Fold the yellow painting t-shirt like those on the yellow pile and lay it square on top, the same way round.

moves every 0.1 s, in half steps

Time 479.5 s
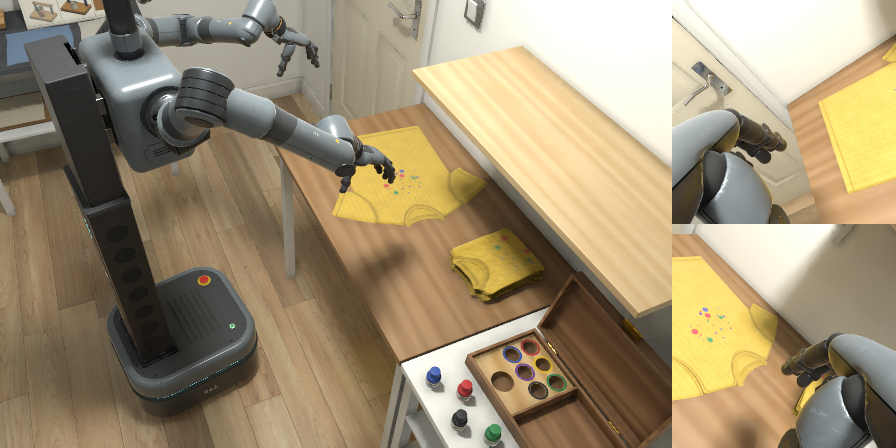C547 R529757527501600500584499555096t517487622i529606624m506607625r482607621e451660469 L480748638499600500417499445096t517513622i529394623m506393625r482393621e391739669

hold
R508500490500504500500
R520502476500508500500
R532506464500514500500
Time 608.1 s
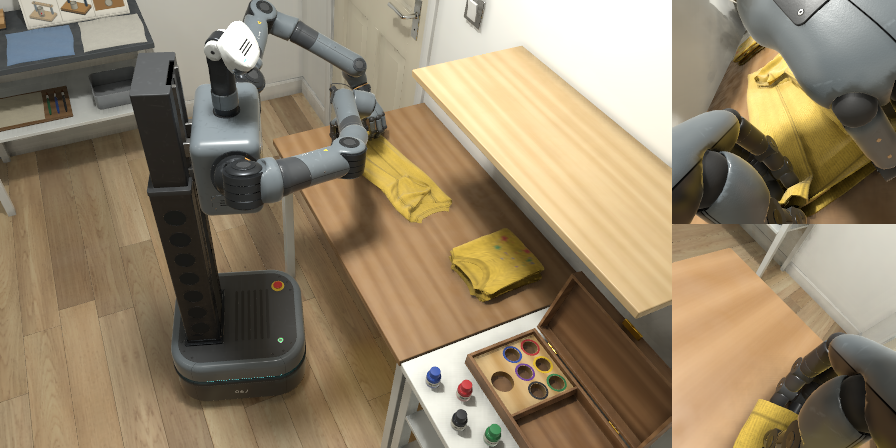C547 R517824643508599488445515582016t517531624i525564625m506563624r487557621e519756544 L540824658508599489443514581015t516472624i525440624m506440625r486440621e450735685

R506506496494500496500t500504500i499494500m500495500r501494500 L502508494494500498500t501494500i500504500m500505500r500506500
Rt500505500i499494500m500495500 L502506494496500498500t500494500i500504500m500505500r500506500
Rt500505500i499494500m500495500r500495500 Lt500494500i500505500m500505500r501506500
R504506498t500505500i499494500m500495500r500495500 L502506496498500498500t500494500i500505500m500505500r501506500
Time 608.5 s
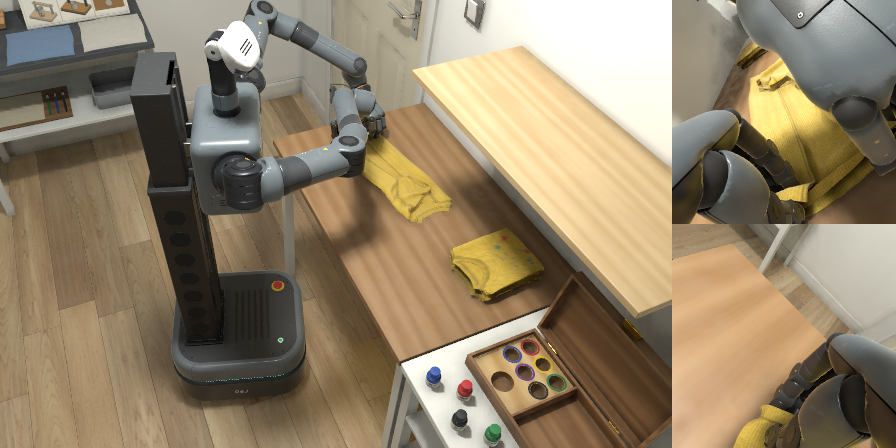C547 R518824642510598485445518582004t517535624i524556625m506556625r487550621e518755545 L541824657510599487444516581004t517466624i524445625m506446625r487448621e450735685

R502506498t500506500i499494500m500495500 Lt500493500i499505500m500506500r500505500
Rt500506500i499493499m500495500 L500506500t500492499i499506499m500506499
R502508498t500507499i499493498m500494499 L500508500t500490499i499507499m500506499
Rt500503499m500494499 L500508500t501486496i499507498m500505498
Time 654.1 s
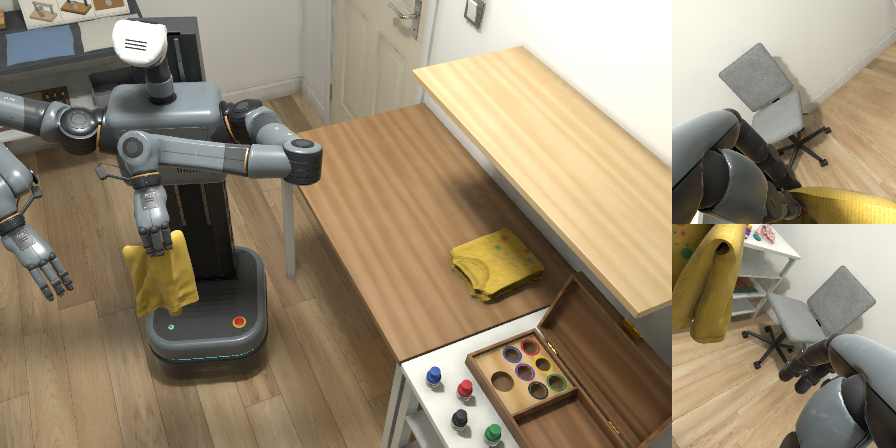C547 R351777458508599493572489432086t517495623i528598625m506598625r483598621e278722550 L411757465504599489467512593000t515461625i524447626m506446627r487452621e491728506

hold
hold
hold
hold
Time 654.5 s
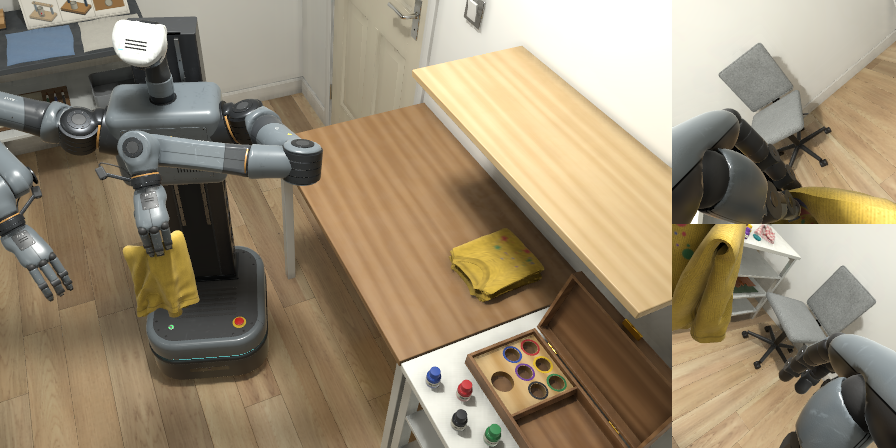C547 R351777458508599493572489432086t517495623i528598625m506598625r483598621e278722550 L411757465504599489467512594000t515461625i524447626m506446627r487452621e491728506

hold
hold
hold
hold
B502500500
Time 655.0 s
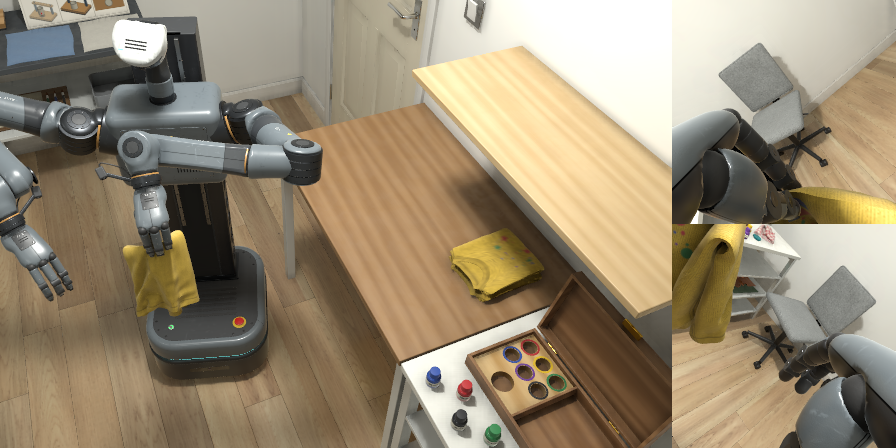C547 R351777458508599493572489432086t517495623i528598625m506598625r483598621e278722550 L411757465504599489467512594000t515461625i524447626m506446627r487452621e491728506

B508500501
B516500502
B524500503
B532500502
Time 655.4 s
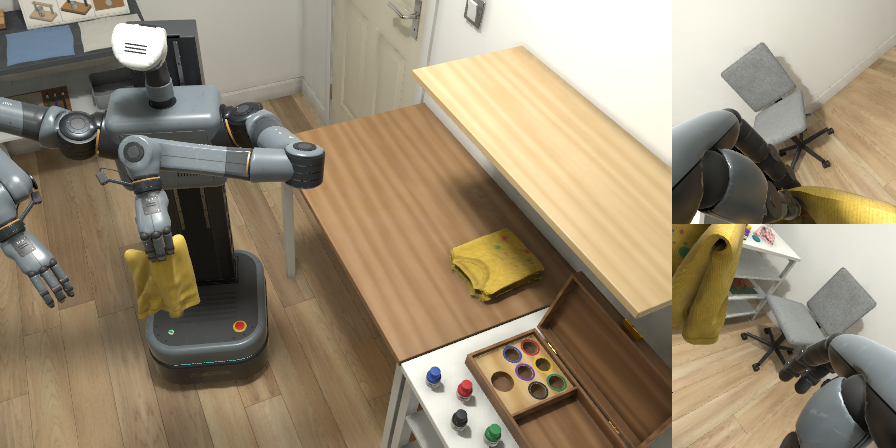C547 R353777452508599492573489433086t517495623i528598625m506598625r483598621e279722542 L414757459504599489465512593000t515461625i524447626m506446627r487452621e493728501

B540500502
B547500504
B553500506
B558500508
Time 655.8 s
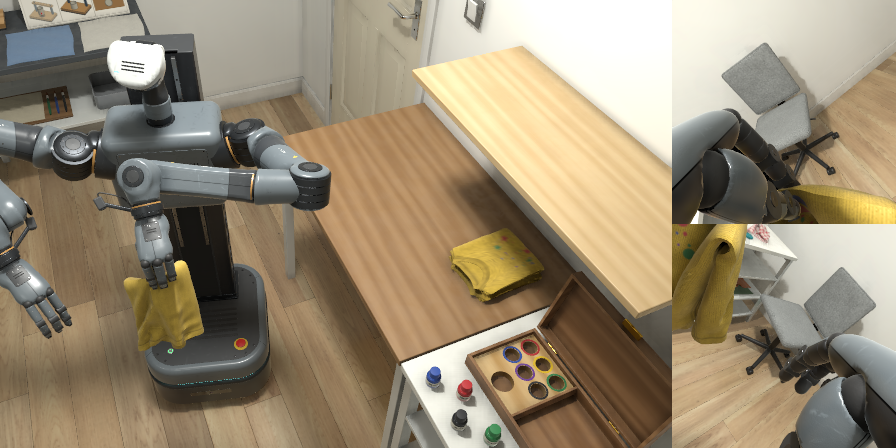C547 R358777431508599493575489434086t517495623i528598625m506598625r483598621e282722520 L419757439505599489464512592000t515461625i524447626m506446627r487452621e497728482

B562500509
B565500511
B568500511
B569500512
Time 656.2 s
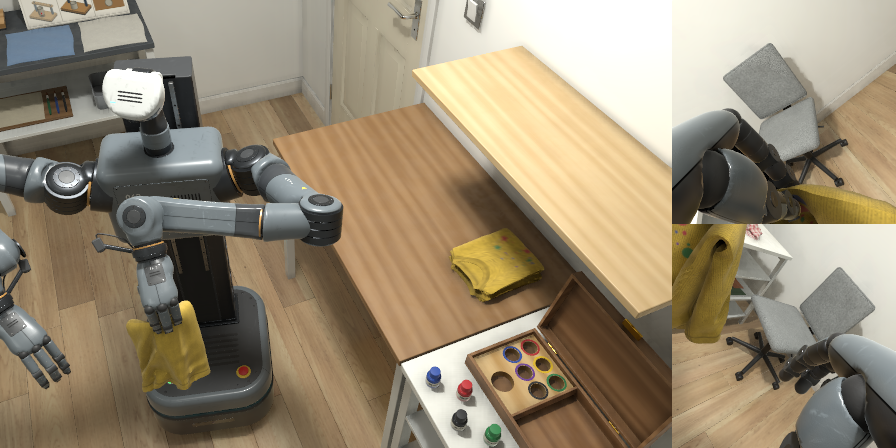C547 R367777401508599493577489437086t517495623i528598625m506598625r483598621e288722488 L427757411505599489461512591000t515461625i524447626m506446627r487452621e503728457

B569500512
B569501513
B567501512
B564500510
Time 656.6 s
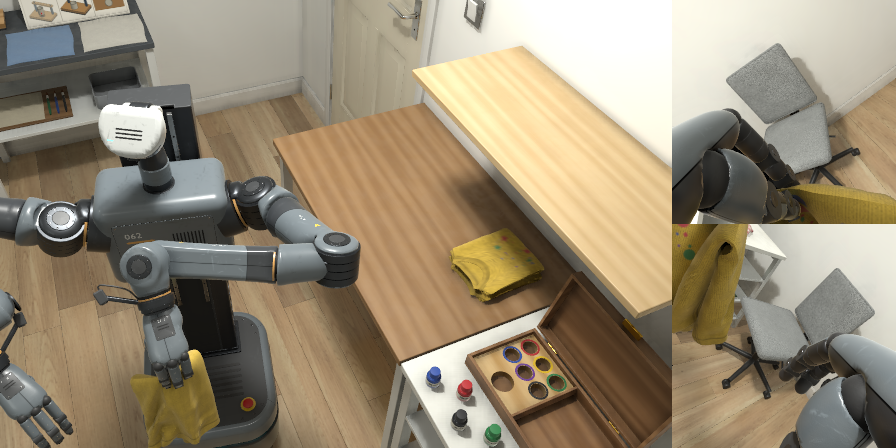C547 R376777374508599493579489439086t517495623i528598625m506598625r483598621e296722454 L436757386505599489458512590000t515461625i524447626m506446627r487452621e512728431

B560500508
B555500510
B549500510
B543500508
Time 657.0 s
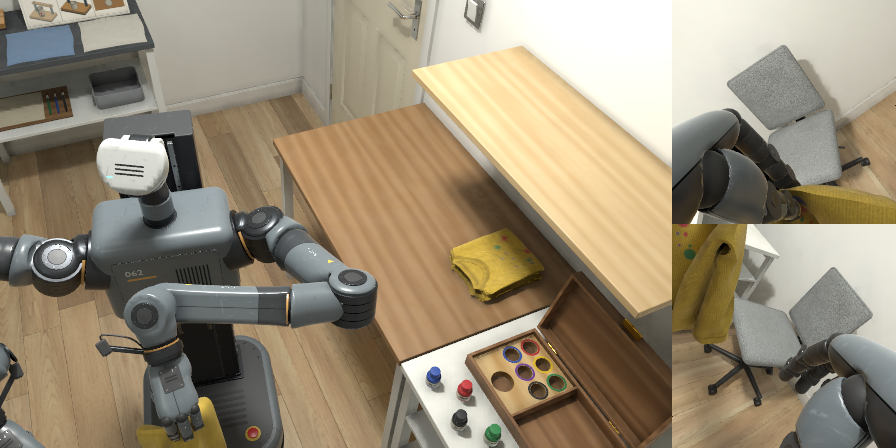C547 R386777345508599494580490441086t517495623i528598625m506598625r483598621e302722427 L446757359505599490455512589000t515461625i524447626m506446627r487452621e519728410

B536500507
B528500505
B520500503
B512500502
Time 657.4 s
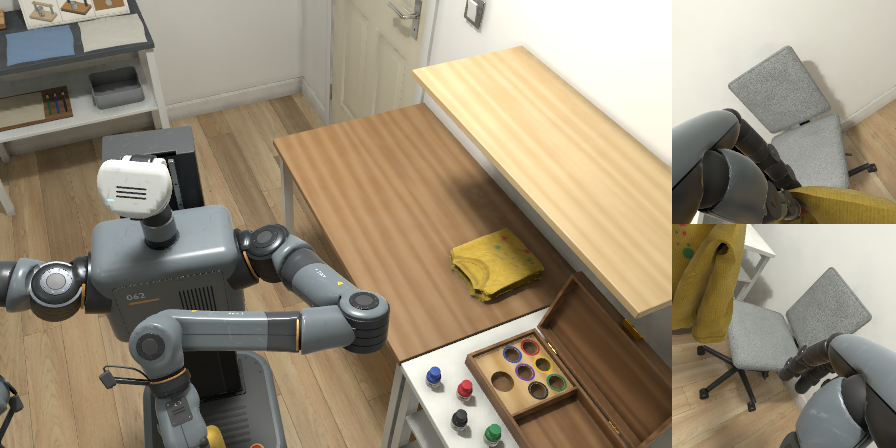C547 R391777332508599494581490443086t517495623i528598625m506598625r483598621e306722413 L451757346506599490454512588000t514461625i524447626m506446627r487452621e523728399

B504500502
B500500505
B499500511
B500500519
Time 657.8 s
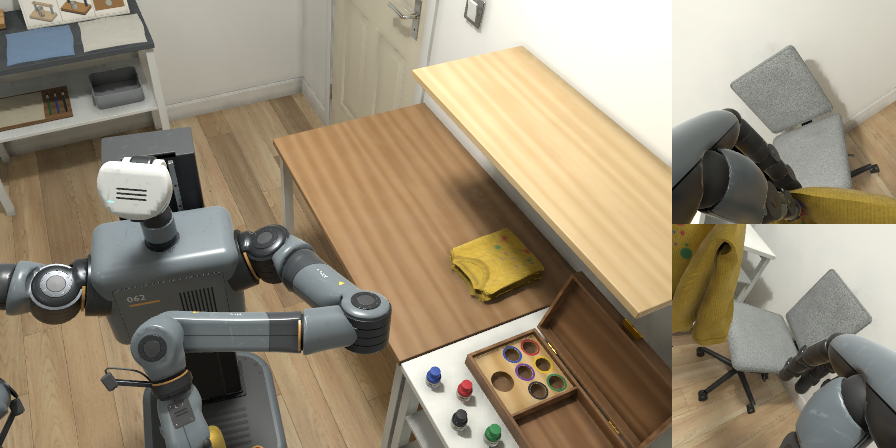C547 R393777331509599494582489444086t517495623i528598625m506598625r483598621e307722410 L452757347506599490453512587000t514461625i524447626m506446627r487452621e524728399

B500500527
R504500498 L504500498 B500500533
B500500539
B500500544
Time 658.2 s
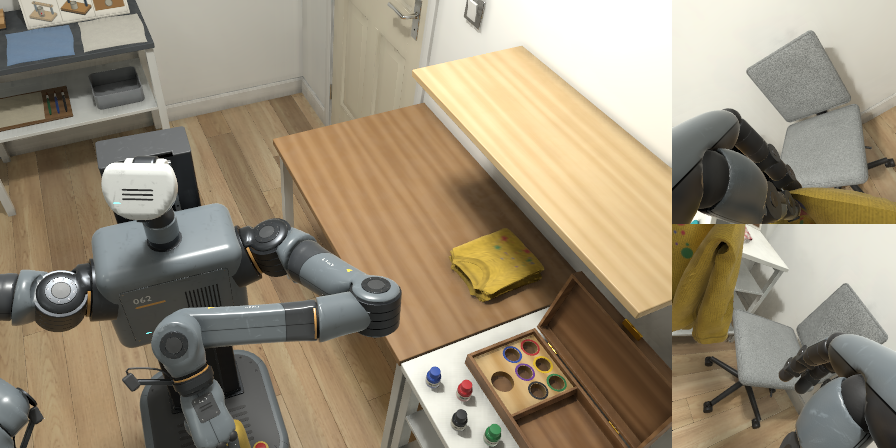C547 R406777329509599495587489452086t517495623i528598625m506598625r483598621e313722399 L463757350507599490445512582000t514461625i524447626m506446627r487452621e530728409

L500500502 B500500550
B500500555
R502500500 B500500560
B500500564
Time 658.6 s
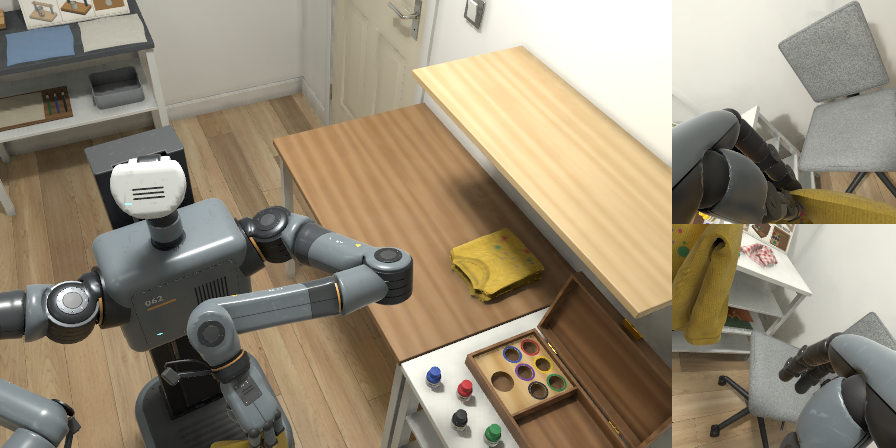C547 R428777328510599496594489467086t517495623i528598625m506598625r483598621e324722382 L481757358508599491432512572000t514461625i524447626m506446627r487452621e537728428

L502498502 B500500569
B500500573
B500500576
B500500579
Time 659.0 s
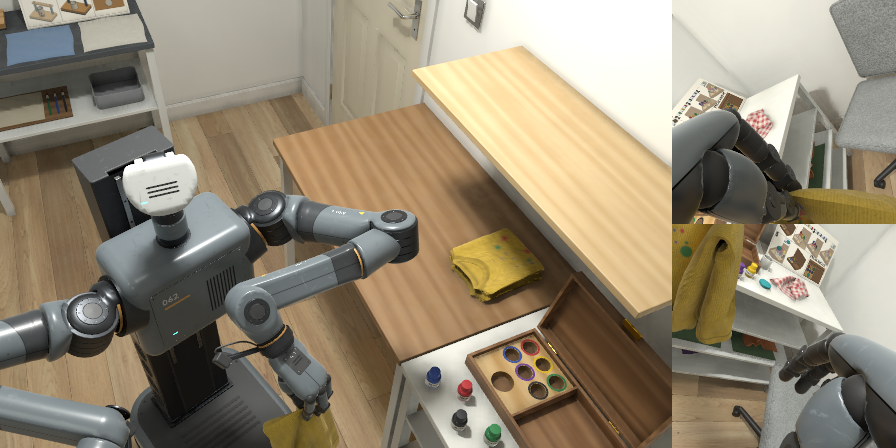C547 R453777332510599498598489485086t517495623i528598625m506598625r483598621e343722363 L499757372510599493419512558000t514461625i524447625m506445627r487452621e541728454

R500500502 Li498525488 B500500581
B500500583
B500500584
L500500502500498500500 B500500585
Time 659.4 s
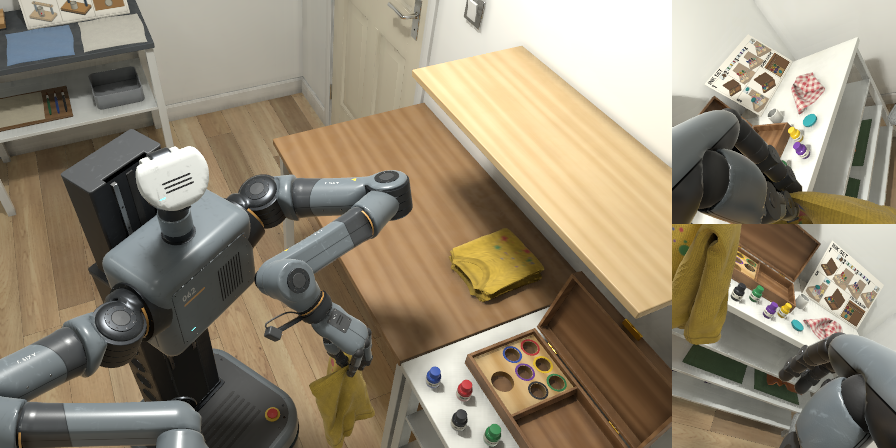C547 R487777346510599501599489513086t517495623i528598625m506598625r483598621e370722347 L521757397511599496406512533000t513461625i524447626m506445627r487452621e539728485

B500500585
B500500584
B500500582
B500500580
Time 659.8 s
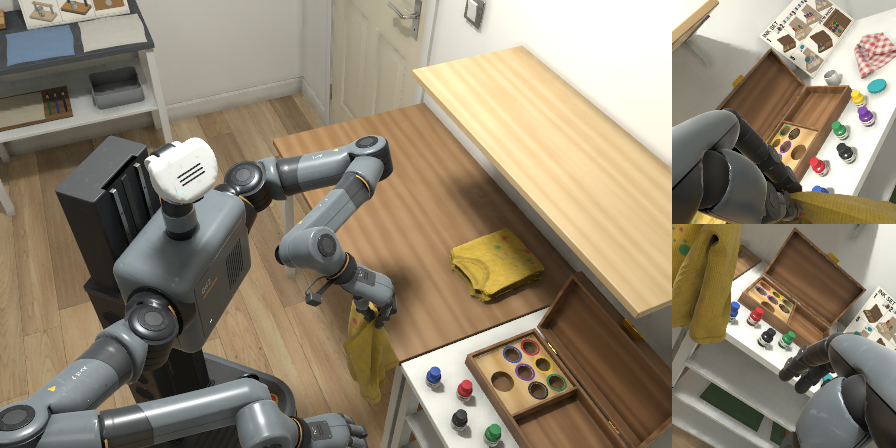C547 R514777366510599504592490538086t517495623i528598625m506598625r483598621e400722337 L533757425512599499401512508000t513461625i524448625m506445627r487452621e528728514

B500500578
B500500575
B500500571
B500500567
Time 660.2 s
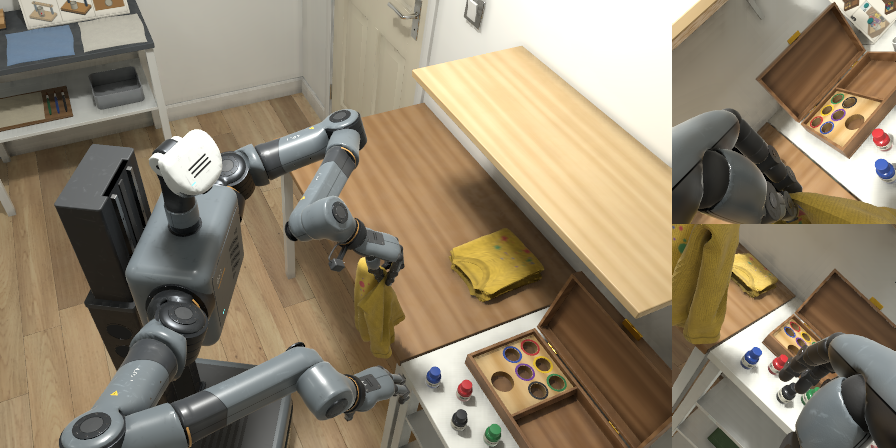C547 R531777387509599506582490556086t517495623i528598625m506598625r483598621e429722336 L538757448512599502402512487000t513461625i524448625m506445627r487452621e513728537

B500500563
L500500498 B500500558
B500500553
B500500547
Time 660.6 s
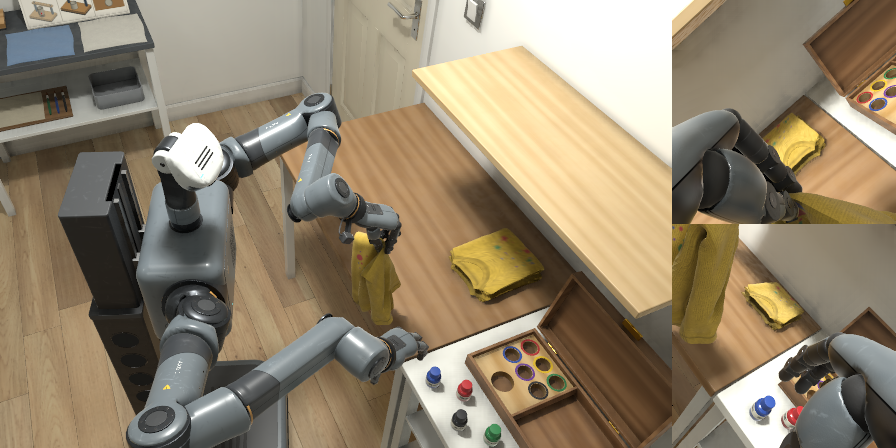C547 R542777409508599507570490570086t517495623i528598625m506598625r483598621e451722340 L538757470511599504406512469000t513461625i524448625m506445627r487452621e498728552

B500500541
B500500534
R500498498 L498498498 B500500528
B500500522
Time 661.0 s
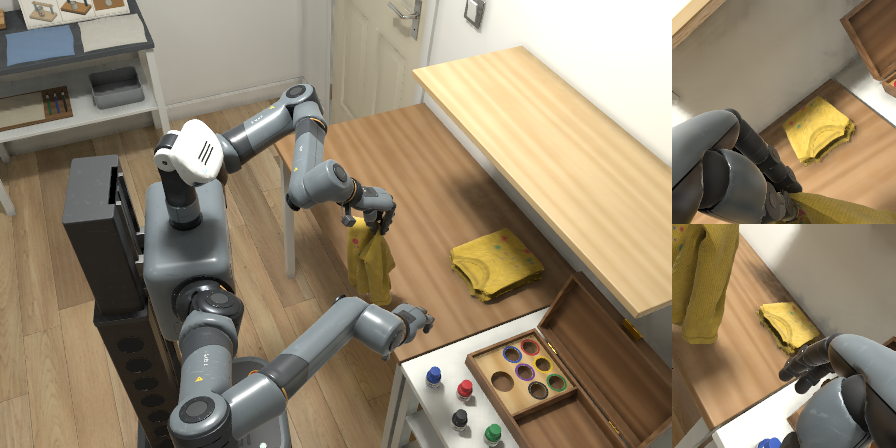C547 R548777426507599508561490579086t517495623i528598625m506598625r483598621e464722344 L536757485511599505410512457000t513461625i524448625m506445627r487452621e487728560

R500500498 L500498498500502500500 B500500515
R498500498 B500500508
R498500498 L500500498
hold
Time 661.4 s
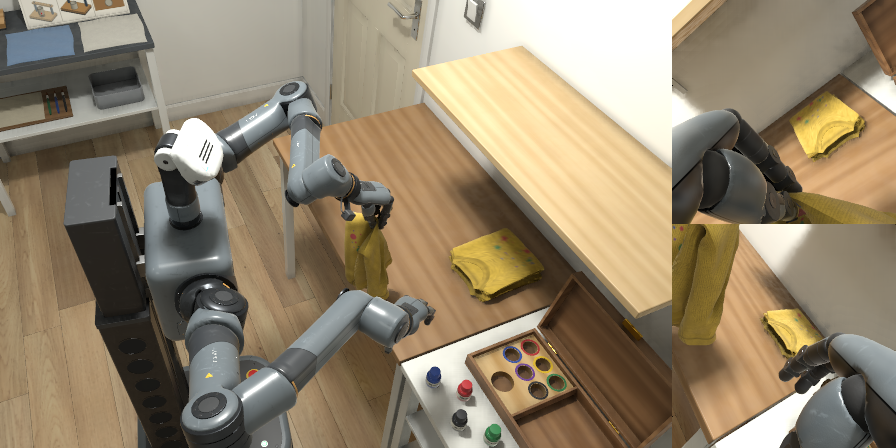C547 R549777429506599508558490581086t517495623i528598625m506598625r483598621e467722345 L535757489511599505411512455000t513461625i524448625m506445627r487452621e484728562

hold
hold
hold
hold
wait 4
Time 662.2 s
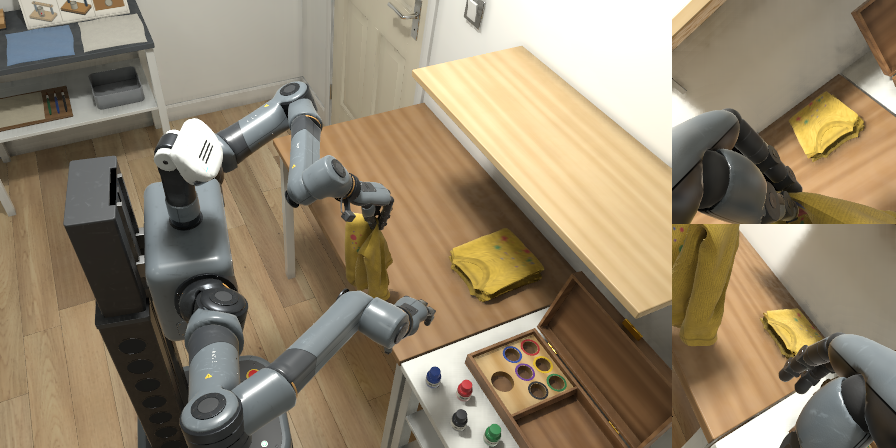C547 R549777429506599508558489580086t517495623i528598625m506598625r483598621e467722345 L535757488511599505411512455000t513461625i524448625m506445627r487452621e484728562

hold
hold
hold
hold
R500500502
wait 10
R500500498
hold
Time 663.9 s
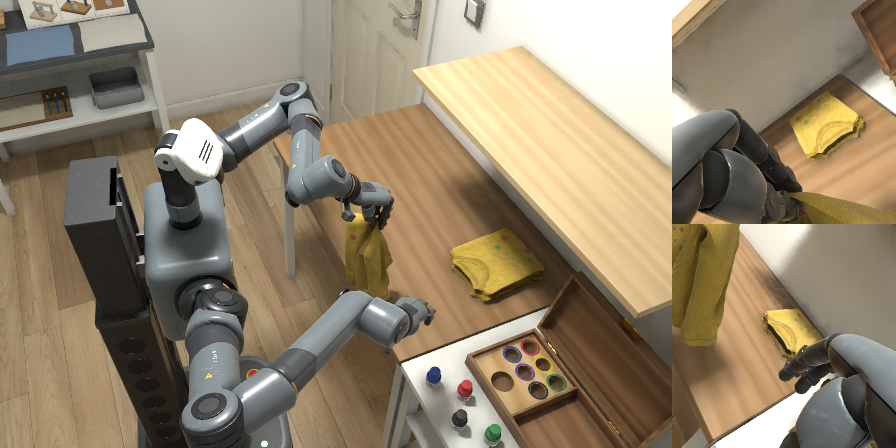C547 R549777429506599508558489580086t517495623i528598625m506598625r483598621e467722345 L535757488511599505411512455000t513461625i524448625m506445627r487452621e484728562

hold
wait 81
L506504496e502494494
L514508490e504486488
L518510484e504478484
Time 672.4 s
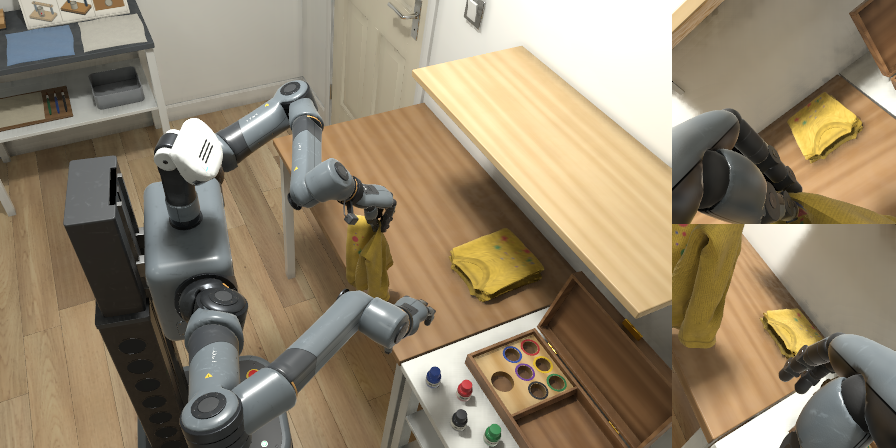C547 R549777429506599508558489580086t517495623i528598625m506598625r483598621e467722345 L537758487510599506411512455000t513461625i524448625m506445627r487452621e485726561

L520510484e502474484
L522510484e502474482
L522512484e508486482
L524516486e512500482
